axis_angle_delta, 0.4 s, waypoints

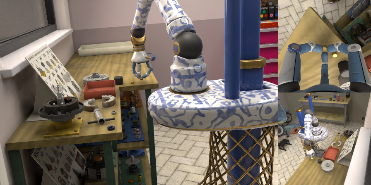R 217 -436 823, 0 1 -100, 97 26 0, 11, tips 0 -14 132, 11 8 132, -11 7 132. Camera 325 1209 1225, -5 -96 -28, -99 8 -7

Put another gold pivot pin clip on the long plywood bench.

position: 0.1 -0.3 -1.9; rotation: -0.99 -0.09 0.10 0.6; gripper: 0.0; thumb: 0.0 0.3 -0.2; index: -0.7 -0.4 -0.6; middle: 0.5 -0.2 -0.3
